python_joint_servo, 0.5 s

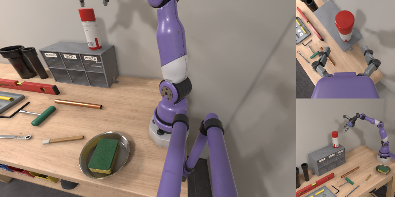R joints 36 11 58 0 68 0, 353 -254 391, 56 -40 -73, -59 -81 0, 82. Camera 17 316 418, 15 -76 -63, -98 -20 0
arm.servo_j([0.624, 0.189, 1.014, 0.000, 1.181, 0.004])
arm.gripper.move(0.082)

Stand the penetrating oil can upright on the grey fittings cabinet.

finish()
